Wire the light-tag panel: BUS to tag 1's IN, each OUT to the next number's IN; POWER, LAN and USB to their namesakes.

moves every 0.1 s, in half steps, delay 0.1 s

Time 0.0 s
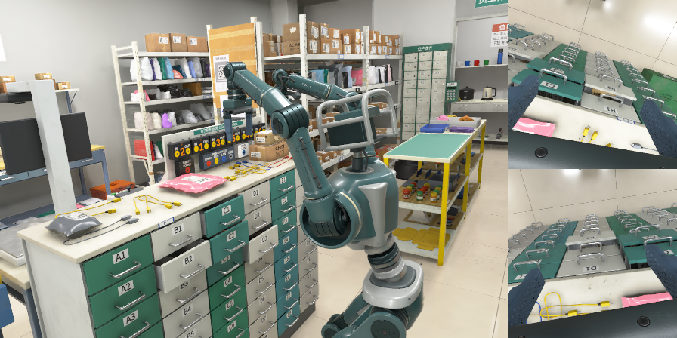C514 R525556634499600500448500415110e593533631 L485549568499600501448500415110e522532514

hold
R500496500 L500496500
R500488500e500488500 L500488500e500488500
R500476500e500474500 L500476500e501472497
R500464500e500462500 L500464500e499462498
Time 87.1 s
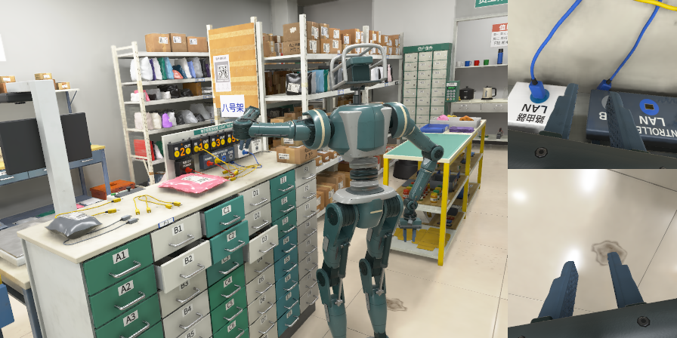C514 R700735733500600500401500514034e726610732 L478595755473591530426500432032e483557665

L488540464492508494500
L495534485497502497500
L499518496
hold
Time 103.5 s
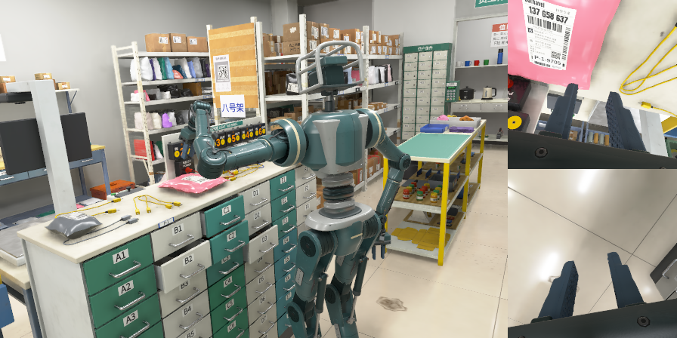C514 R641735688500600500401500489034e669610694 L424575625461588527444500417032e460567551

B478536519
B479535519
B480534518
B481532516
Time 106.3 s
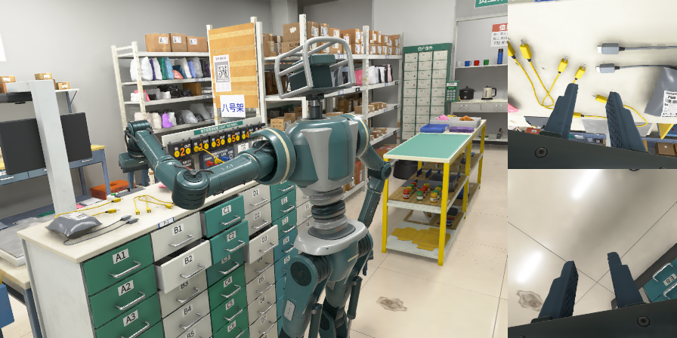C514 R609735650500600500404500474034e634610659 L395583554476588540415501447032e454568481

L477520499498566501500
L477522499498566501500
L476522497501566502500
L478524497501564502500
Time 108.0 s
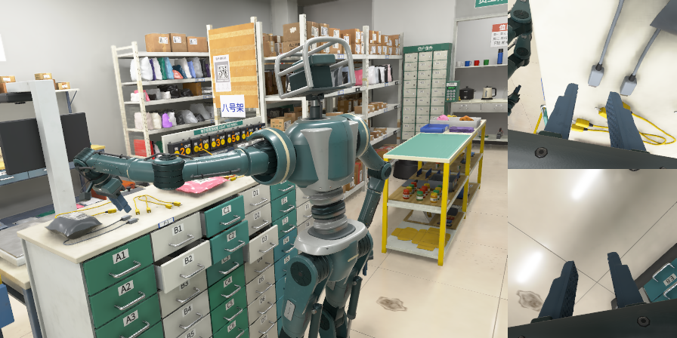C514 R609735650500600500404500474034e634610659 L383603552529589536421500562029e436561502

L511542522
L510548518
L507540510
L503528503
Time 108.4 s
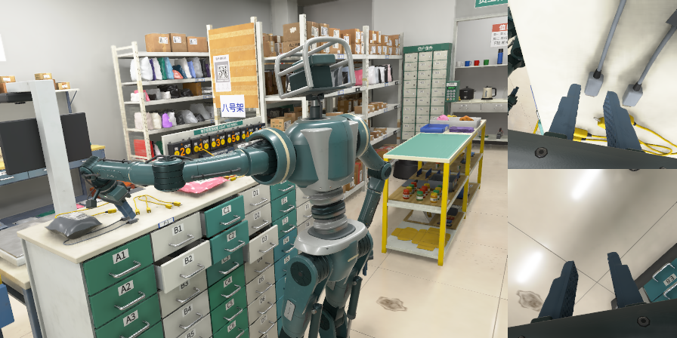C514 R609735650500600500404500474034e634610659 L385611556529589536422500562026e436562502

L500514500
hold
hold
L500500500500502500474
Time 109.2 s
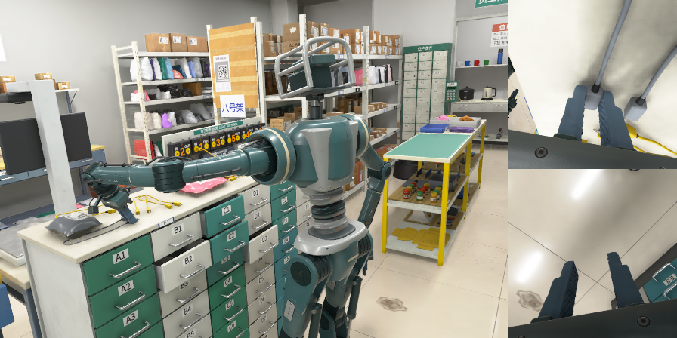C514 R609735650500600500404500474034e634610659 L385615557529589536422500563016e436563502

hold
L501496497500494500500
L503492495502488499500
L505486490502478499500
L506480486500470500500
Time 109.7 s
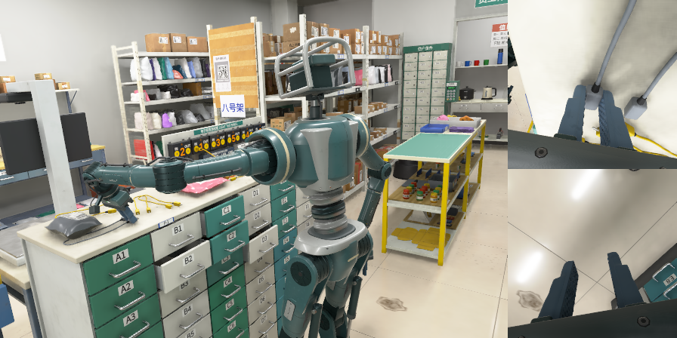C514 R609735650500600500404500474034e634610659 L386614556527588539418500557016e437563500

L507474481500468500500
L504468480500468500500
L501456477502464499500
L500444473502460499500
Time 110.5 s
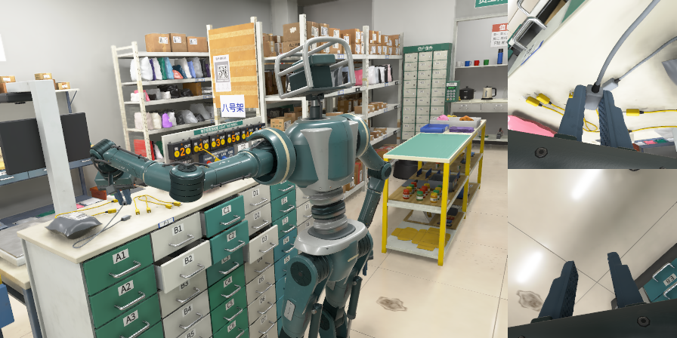C514 R609735650500600500404500474034e634610659 L387591544497587549400499496016e451564483

L498400480511452503500
L497392490512460505500
L494386496514464506500
L494384500514466506500
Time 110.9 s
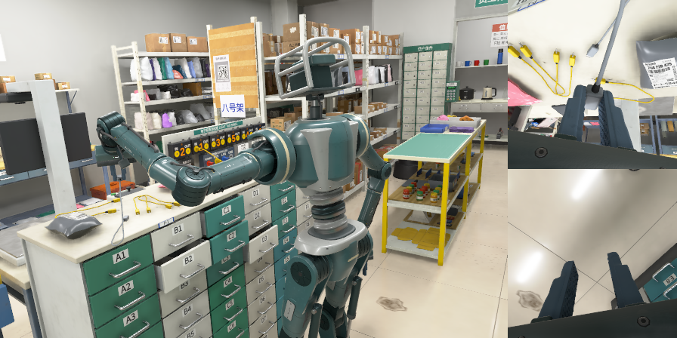C514 R609735650500600500404500474034e634610659 L387568539477582552408499462016e454565480

L495382504515468508500
L497382511516472510500
L502380525519478513500
L503380535519482515500
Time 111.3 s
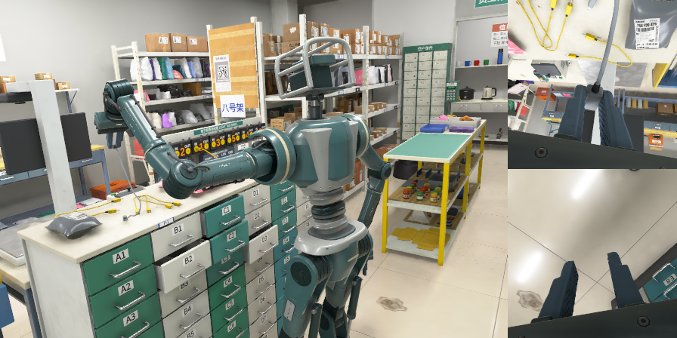C514 R609735650500600500404500474034e634610659 L386542541460574555419499442016e448562486

L503380541520486517500
L504380545521488519500e467458553
L506380544521488519500e474450550
L507384540518490517500
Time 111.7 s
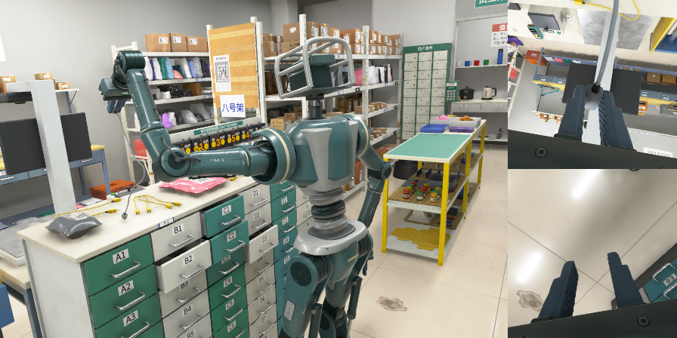C514 R609735650500600500404500474034e634610659 L387515550445558560426499433016e439554497

L505400536516490516500
L504412532515492514500
L502426525513494513500
L503436522512494511500
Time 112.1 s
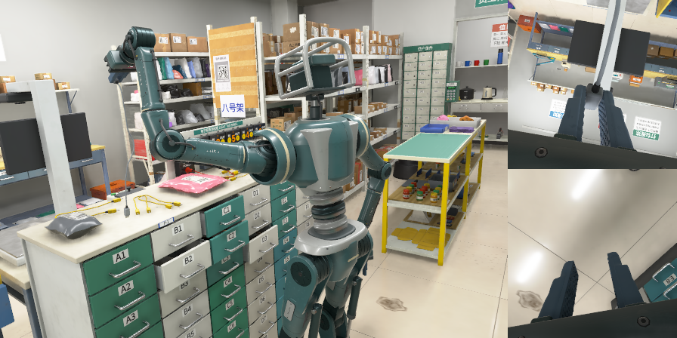C514 R609735650500600500404500474034e634610659 L388493557436545562430500428016e436543508

L502442520509494510500
L502446518507494508500
L502460514506496506500
L502476508504498505500
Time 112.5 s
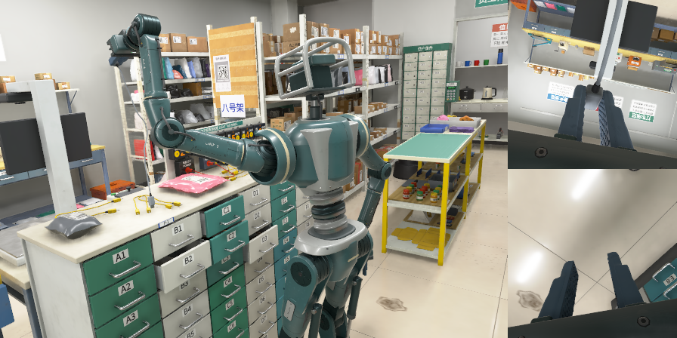C514 R609735650500600500404500474034e634610659 L389481562430536562433500425016e435535515

L501488502503498503500
hold
hold
L500500500
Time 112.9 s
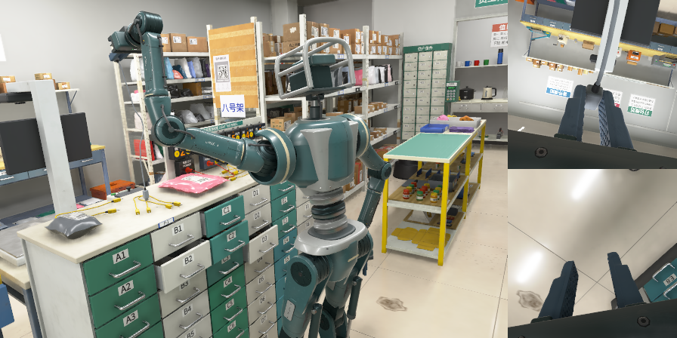C514 R609735650500600500404500474034e634610659 L389479562429534562434500425016e435534516

hold
hold
hold
hold
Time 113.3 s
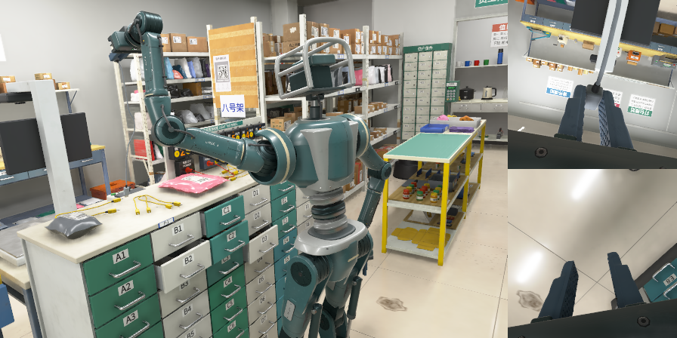C514 R609735650500600500404500474034e634610659 L389479562429534562434500425016e435534516

hold
hold
hold
hold
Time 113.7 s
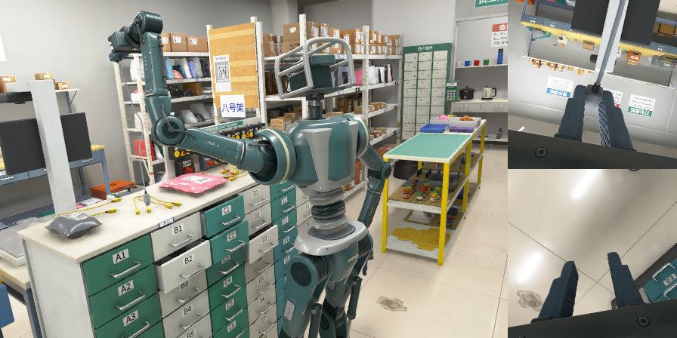C514 R609735650500600500404500474034e634610659 L389479562429534562434500425016e435534516

hold
hold
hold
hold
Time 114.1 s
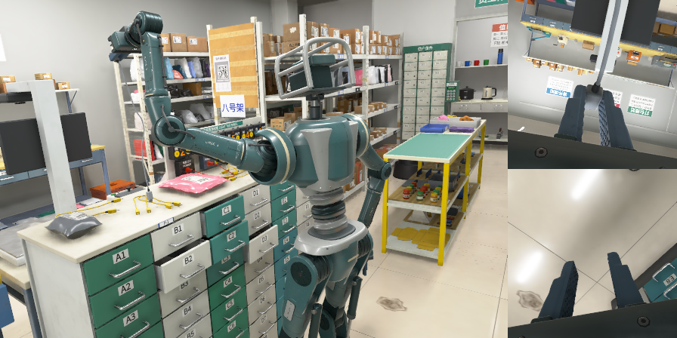C514 R609735650500600500404500474034e634610659 L389479562429534562434500425016e435534516

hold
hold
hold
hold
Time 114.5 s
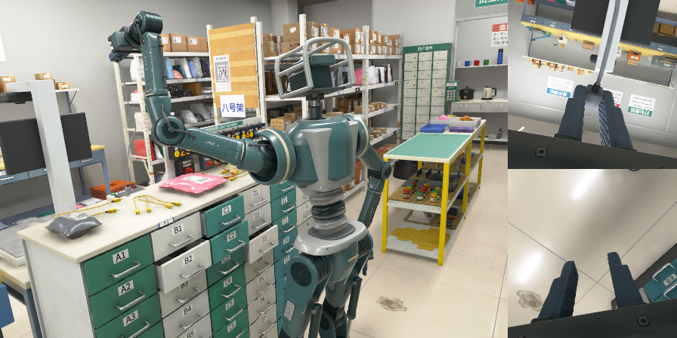C514 R609735650500600500404500474034e634610659 L389479562429534562434500425016e435534516

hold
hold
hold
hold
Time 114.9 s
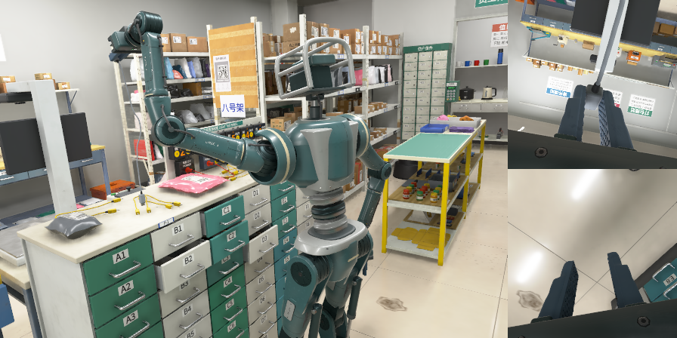C514 R609735650500600500404500474034e634610659 L389479562429534562434500425016e435534516

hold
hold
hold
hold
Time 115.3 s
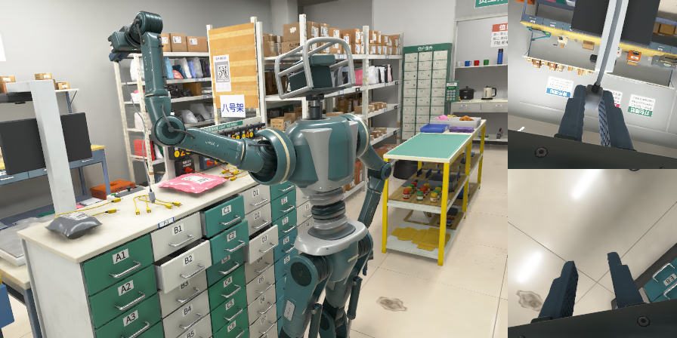C514 R609735650500600500404500474034e634610659 L389479562429534562434500425016e435534516

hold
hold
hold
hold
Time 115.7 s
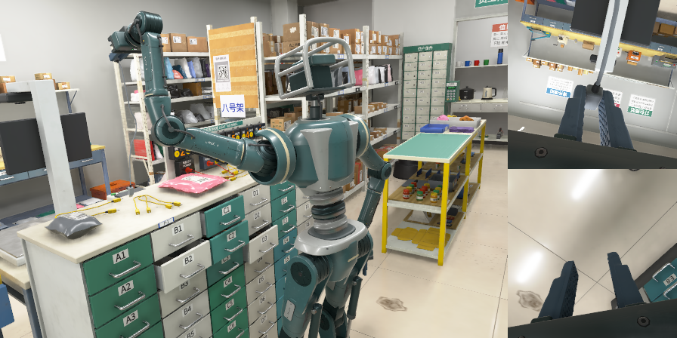C514 R609735650500600500404500474034e634610659 L389479562429534562434500425016e435534516

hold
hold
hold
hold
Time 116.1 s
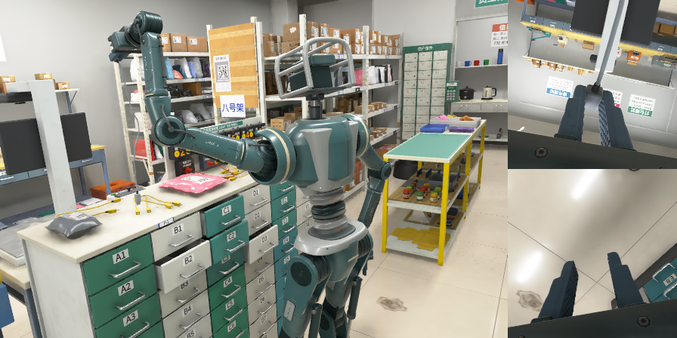C514 R609735650500600500404500474034e634610659 L389479562429534562434500425016e435534516

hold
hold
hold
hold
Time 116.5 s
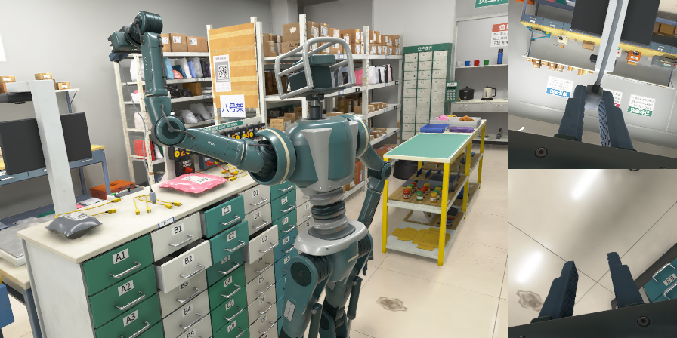C514 R609735650500600500404500474034e634610659 L389479562429534562434500425016e435534516

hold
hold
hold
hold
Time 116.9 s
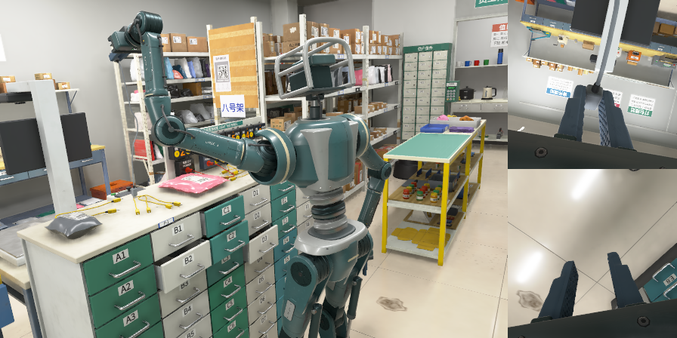C514 R609735650500600500404500474034e634610659 L389479562429534562434500425016e435534516

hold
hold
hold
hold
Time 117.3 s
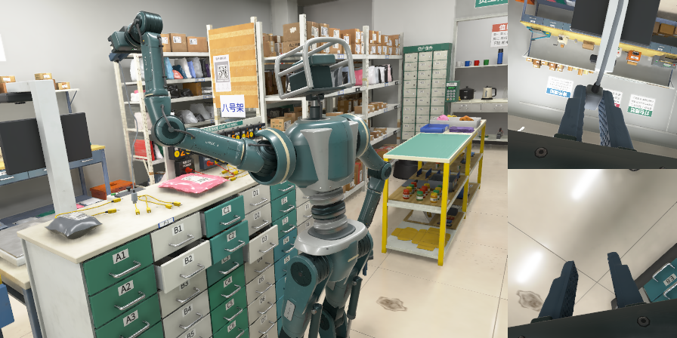C514 R609735650500600500404500474034e634610659 L389479562429534562434500425016e435534516

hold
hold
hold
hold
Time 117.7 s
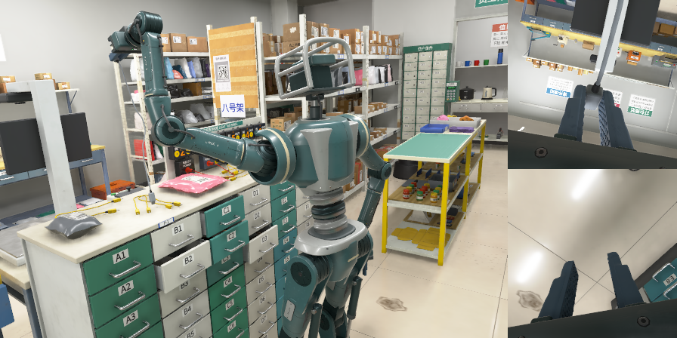C514 R609735650500600500404500474034e634610659 L389479562429534562434500425016e435534516

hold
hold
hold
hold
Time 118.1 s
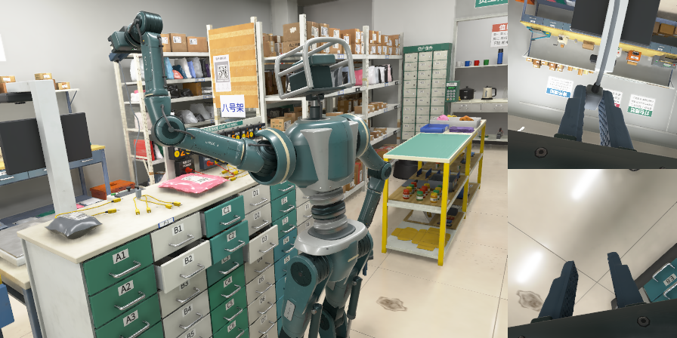C514 R609735650500600500404500474034e634610659 L389479562429534562434500425016e435534516

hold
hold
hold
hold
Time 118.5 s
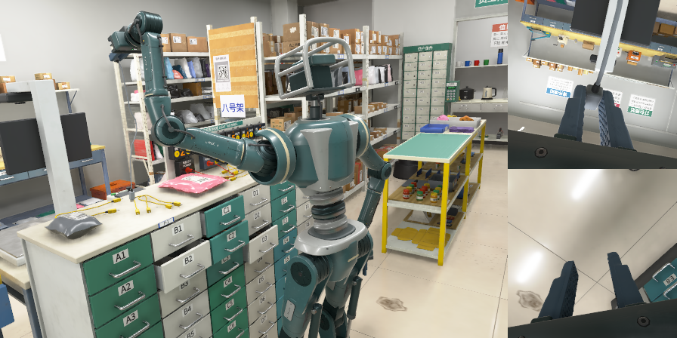C514 R609735650500600500404500474034e634610659 L389479562429534562434500425016e435534516

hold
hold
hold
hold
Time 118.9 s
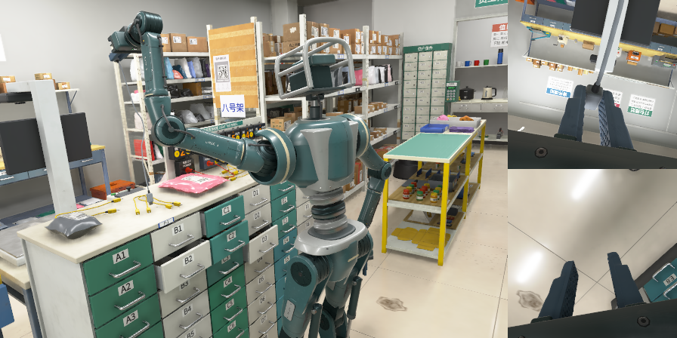C514 R609735650500600500404500474034e634610659 L389479562429534562434500425016e435534516

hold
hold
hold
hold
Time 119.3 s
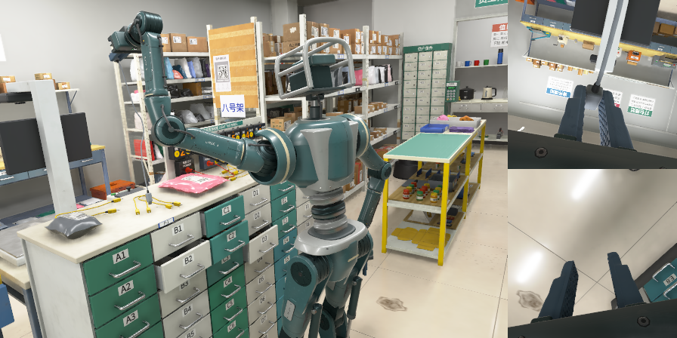C514 R609735650500600500404500474034e634610659 L389479562429534562434500425016e435534516

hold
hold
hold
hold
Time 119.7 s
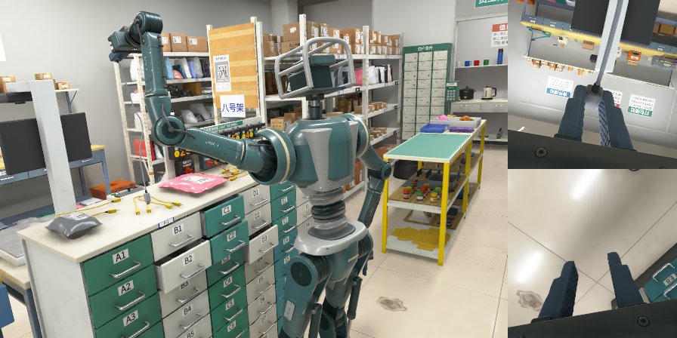C514 R609735650500600500404500474034e634610659 L389479562429534562434500425016e435534516

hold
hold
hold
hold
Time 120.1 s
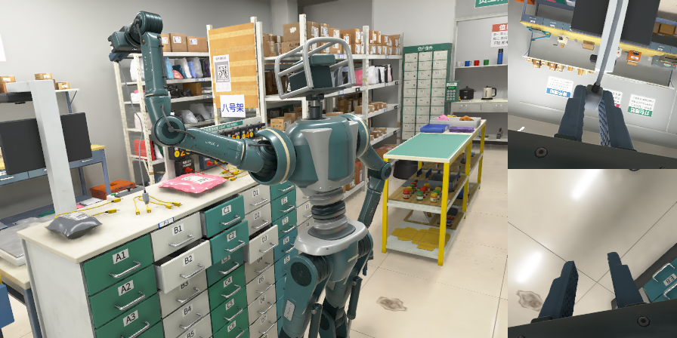C514 R609735650500600500404500474034e634610659 L389479562429534562434500425016e435534516

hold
B501498500
B501495501
B501493501
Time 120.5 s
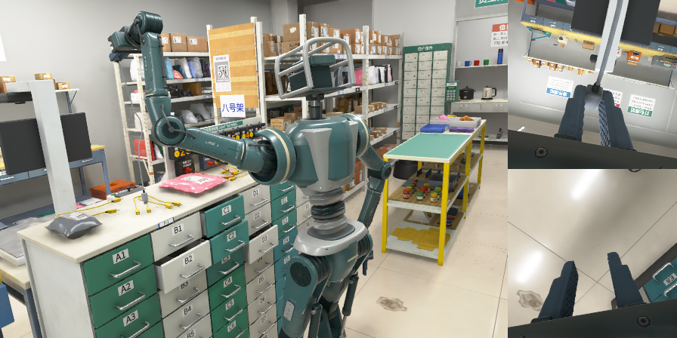C514 R609735650500600500404500474034e634610659 L389479562429534562434500425016e436534517

B502492501
B503490501
B503487502
B503485502
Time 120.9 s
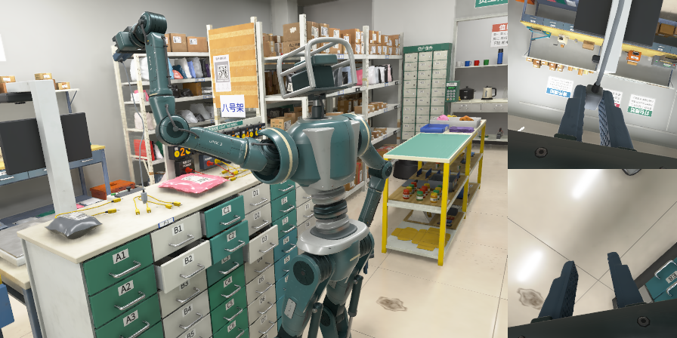C514 R611735654500600500404500473034e636610663 L392479565429534562435500424016e438534519

B504483502
B505482502
B505480503
B505478503
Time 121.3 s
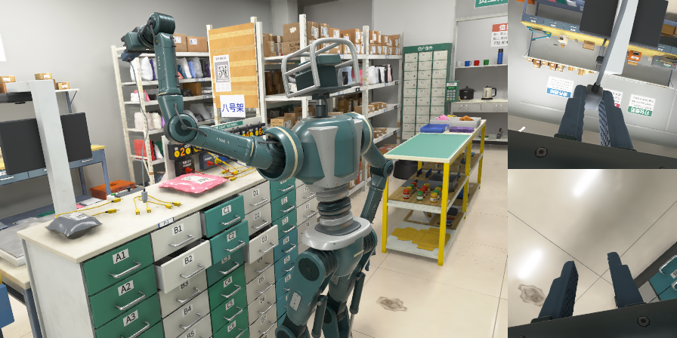C514 R615735661500600500404500473034e640610669 L396479571428534561435500424016e443534525

B506476503
B506474504
L499500503 B506473504
B507472504
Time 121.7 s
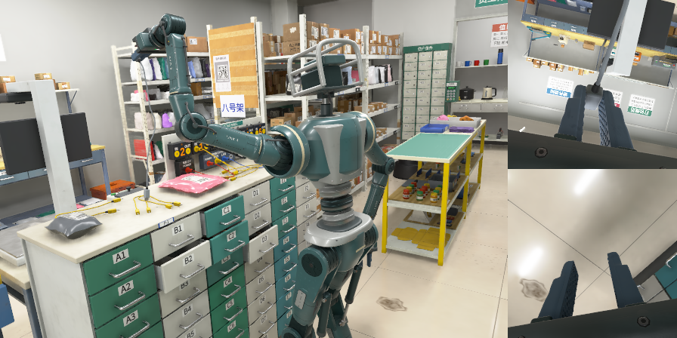C514 R621735671500600500404500471034e645610679 L403479578428534560436500423016e449534533

B508470504
B508468504
B508467504
B508466505
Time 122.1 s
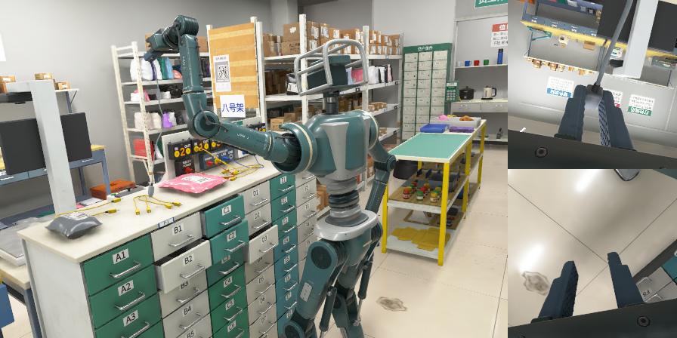C514 R627735683500600500405500470034e651610692 L411479588427534559437500422016e458534543

B508465505
B508464505
B509463505
B510462505
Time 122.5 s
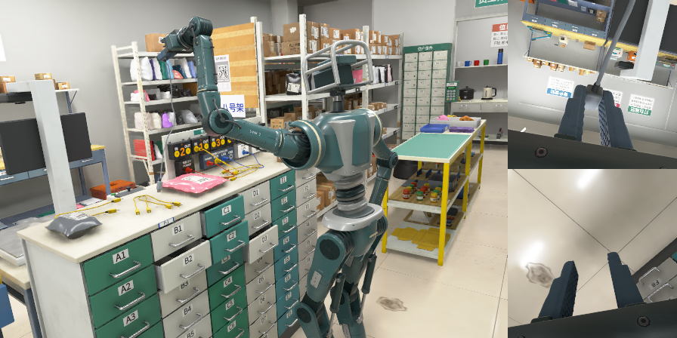C514 R635735698500600500405500469034e658610706 L420479599426534558438500421016e467534554

B509462505
B509462505
B509461505
B510461505
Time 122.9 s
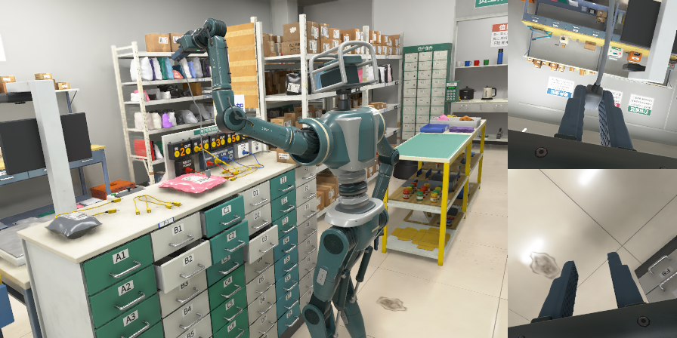C514 R643735713500600500405500467034e666610722 L429478611425534557439500420016e477534567

B510460505
B510460506
B509461506
B509461505
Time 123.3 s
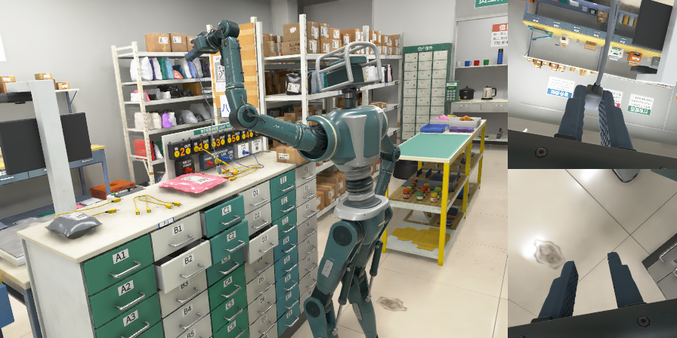C514 R651735730500600500406500466034e674610739 L439479625424534556441500419016e488534581

B509461505
B510461505
B510462505
B509463505
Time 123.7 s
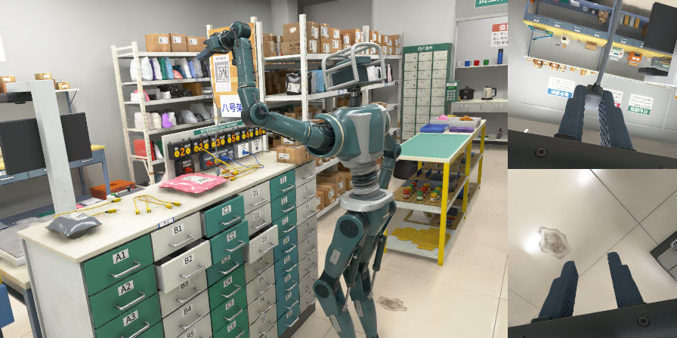C514 R659735746500600500407500464034e682610756 L448478638423534555442500419016e498534595

B509463505
B509464505
B508465505
B508466505
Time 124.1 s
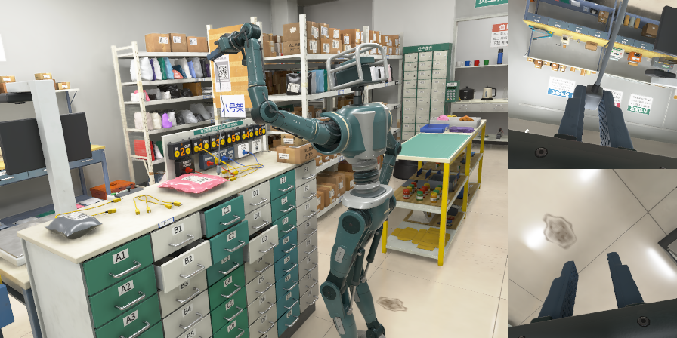C514 R665735762500600500407500463034e688610772 L457478650423534553443500418016e507534608

B508467504
B508469504
B507470504
B507472504
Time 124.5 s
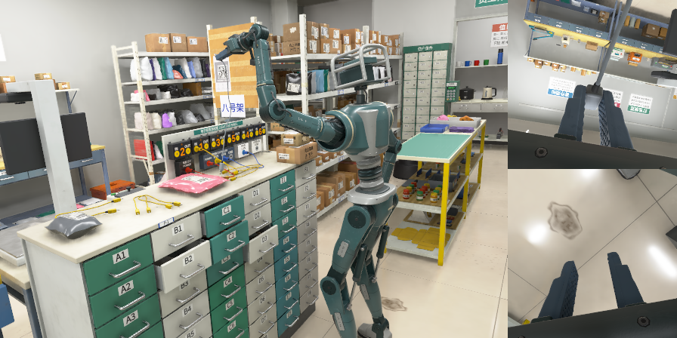C514 R671735775500600500408500462034e694610786 L464478661422534552444500417016e515534620

B506473504
B506474503
B506476503
B506478503
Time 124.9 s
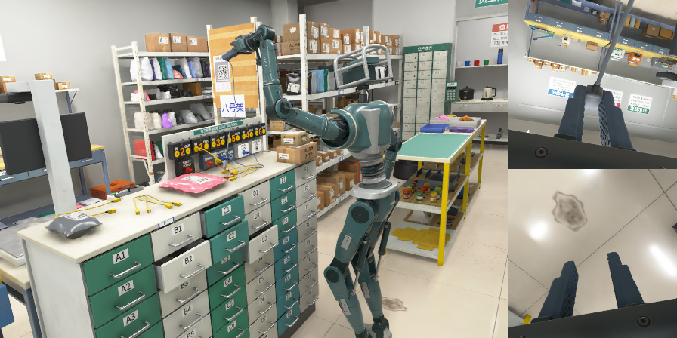C514 R676735787500600500408500461034e699610798 L470478670421534551445500416016e522534629

B505480503
B504482503
B503484502
B503485502
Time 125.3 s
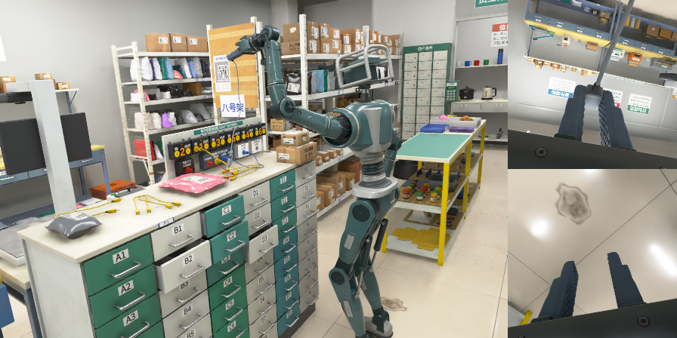C514 R679735795500600500408500460034e702610807 L475478676421534551446500416016e527534637

B503487502
B503490501
B502492501
B502494501
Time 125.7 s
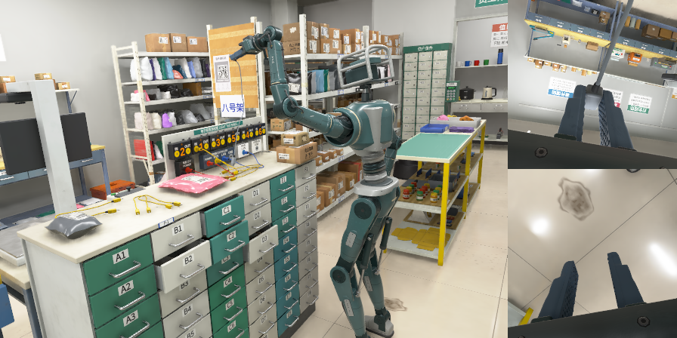C514 R681735800500600500409500459034e704610812 L477478680421534550447500416016e530534642

B501496500
hold
hold
hold
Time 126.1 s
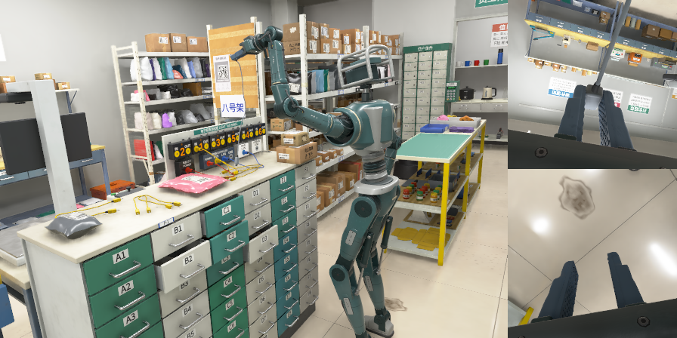C514 R682735801500600500409500459034e705610814 L478478682421534550447500415016e531534643

hold
hold
hold
hold
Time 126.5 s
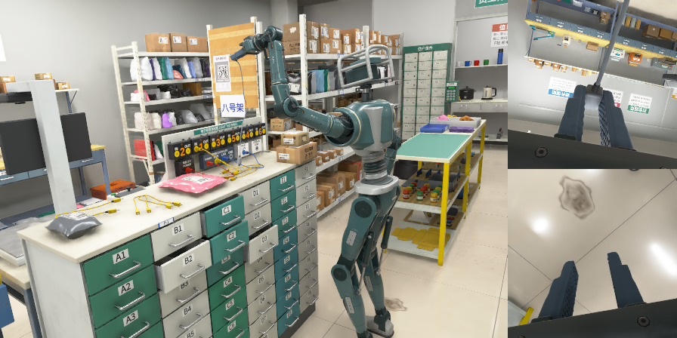C514 R682735801500600500409500459034e705610814 L478478681421534550447500415016e531534643

hold
hold
L501500502
L504500507500502500500
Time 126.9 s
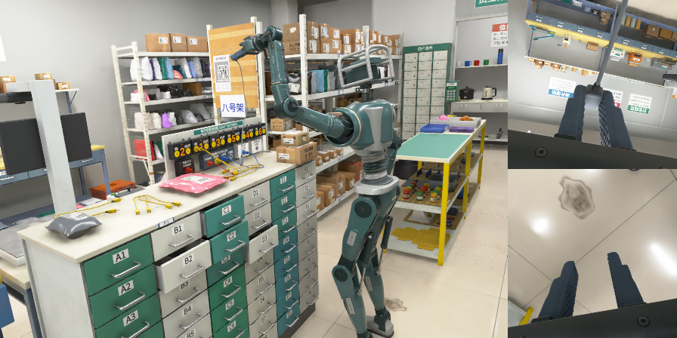C514 R682735801500600500409500459034e705610814 L478479681421534550447500415016e531534643

L507500515500506500500
L512500525500514500500
L515500533500520500500
L519500538500524500500
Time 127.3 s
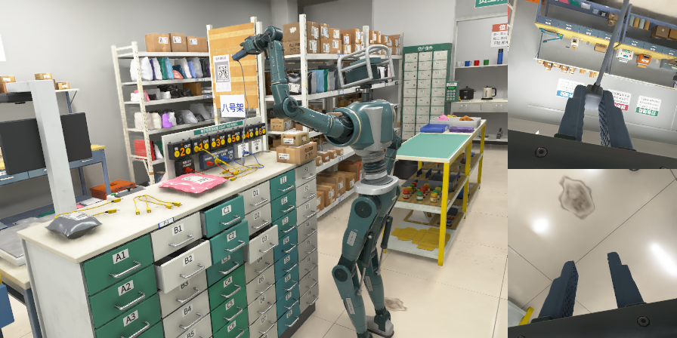C514 R682735801500600500409500459034e705610814 L480479686425534556440500420016e530534644

L522500541503530501500
L524500549503534501500
L528500554500538500500
L535498564500544500500
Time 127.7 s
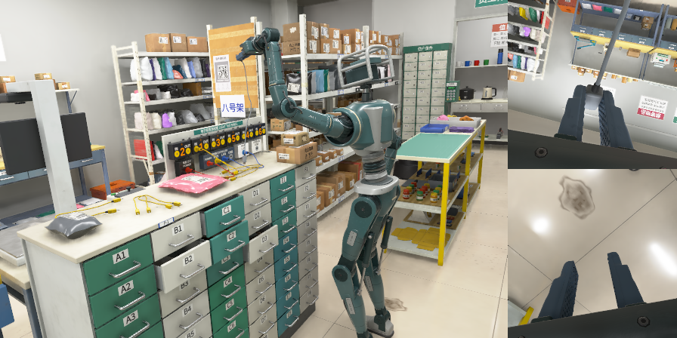C514 R682735801500600500409500459034e705610814 L485479695439533572423500436016e529535646

L540500571502548499500
L540500571503550501500
L539498569503548501500e491496530
L536500560502542499500
